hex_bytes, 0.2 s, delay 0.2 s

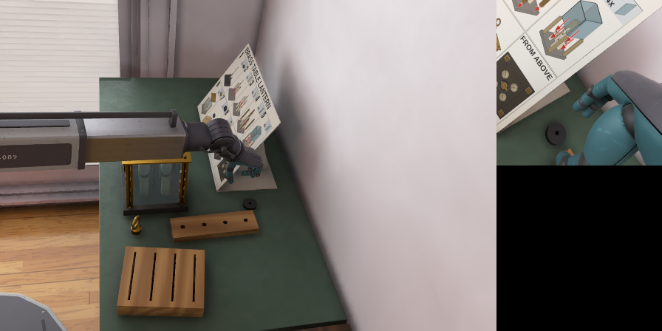R 127 998 1041, 0 100 0, 82 0 57, 55, tips 15 13 122, 24 82 123, 6 83 123, -8 31 78, -19 32 70. Base. Camera 1906, 10 67 73, 99 -15 0

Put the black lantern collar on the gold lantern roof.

7AB89F9778068007CD689800800800800800800800800800800800800800800800800800800
